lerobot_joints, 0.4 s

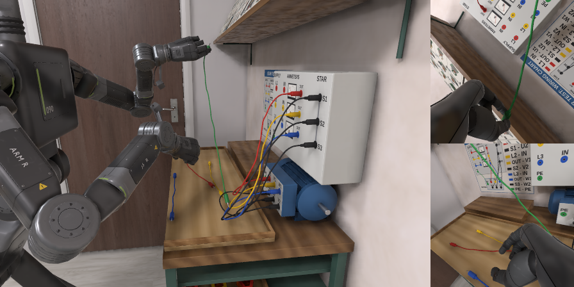R joints 37 23 -55 113 39 -53 68, 399 95 135, -19 72 -67, 97 25 0, 14, tips 15 26 125, 16 68 125, 7 43 74, -10 40 66, -22 39 60. L joints 54 44 -34 136 -2 -78 -45, 497 258 479, 74 64 21, -65 76 1, 1, tips 13 -36 124, 16 -58 126, 6 -45 63, -10 -43 57, -22 -42 51. Torso joints 369. Base. Camera 415 -754 418, 11 96 -28, 99 -11 -1
{"right_j1.pos": 36.7, "right_j2.pos": 23.3, "right_j3.pos": -55.4, "right_j4.pos": 112.6, "right_j5.pos": 39.4, "right_j6.pos": -53.1, "right_j7.pos": 68.4, "right_grip.pos": 15, "right_thumb_x.pos": 15.0, "right_thumb_y.pos": 26.0, "right_thumb_z.pos": 124.6, "right_index_x.pos": 15.5, "right_index_y.pos": 67.6, "right_index_z.pos": 125.1, "right_middle_x.pos": 6.6, "right_middle_y.pos": 43.4, "right_middle_z.pos": 74.0, "right_ring_x.pos": -9.8, "right_ring_y.pos": 39.8, "right_ring_z.pos": 66.1, "right_little_x.pos": -21.7, "right_little_y.pos": 38.7, "right_little_z.pos": 59.7, "left_j1.pos": 53.6, "left_j2.pos": 43.6, "left_j3.pos": -33.6, "left_j4.pos": 135.7, "left_j5.pos": -1.9, "left_j6.pos": -78.2, "left_j7.pos": -44.8, "left_grip.pos": 1, "left_thumb_x.pos": 12.8, "left_thumb_y.pos": -35.7, "left_thumb_z.pos": 124.4, "left_index_x.pos": 16.2, "left_index_y.pos": -57.7, "left_index_z.pos": 126.0, "left_middle_x.pos": 6.4, "left_middle_y.pos": -45.4, "left_middle_z.pos": 63.2, "left_ring_x.pos": -9.9, "left_ring_y.pos": -42.8, "left_ring_z.pos": 56.6, "left_little_x.pos": -21.8, "left_little_y.pos": -41.8, "left_little_z.pos": 51.5, "t1.pos": 369.1, "forward.pos": 0.0, "left.pos": 0.0, "turn_left.pos": 0.0}

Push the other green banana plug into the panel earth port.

{"right_j1.pos": 42.4, "right_j2.pos": 15.6, "right_j3.pos": -58.0, "right_j4.pos": 95.0, "right_j5.pos": 43.5, "right_j6.pos": -46.4, "right_j7.pos": 62.1, "right_grip.pos": 15, "right_thumb_x.pos": 14.9, "right_thumb_y.pos": 26.2, "right_thumb_z.pos": 124.6, "right_index_x.pos": 15.5, "right_index_y.pos": 67.4, "right_index_z.pos": 125.0, "right_middle_x.pos": 6.5, "right_middle_y.pos": 43.9, "right_middle_z.pos": 73.7, "right_ring_x.pos": -9.8, "right_ring_y.pos": 39.7, "right_ring_z.pos": 65.8, "right_little_x.pos": -21.5, "right_little_y.pos": 38.6, "right_little_z.pos": 59.7, "left_j1.pos": 66.8, "left_j2.pos": 39.1, "left_j3.pos": -32.2, "left_j4.pos": 131.4, "left_j5.pos": 7.4, "left_j6.pos": -84.8, "left_j7.pos": -50.4, "left_grip.pos": 0, "left_thumb_x.pos": 13.8, "left_thumb_y.pos": -41.5, "left_thumb_z.pos": 122.4, "left_index_x.pos": 16.5, "left_index_y.pos": -51.2, "left_index_z.pos": 123.8, "left_middle_x.pos": 6.4, "left_middle_y.pos": -44.4, "left_middle_z.pos": 65.2, "left_ring_x.pos": -9.8, "left_ring_y.pos": -41.7, "left_ring_z.pos": 58.4, "left_little_x.pos": -21.7, "left_little_y.pos": -40.8, "left_little_z.pos": 52.5, "t1.pos": 368.0, "forward.pos": 0.2, "left.pos": 0.0, "turn_left.pos": 0.0}
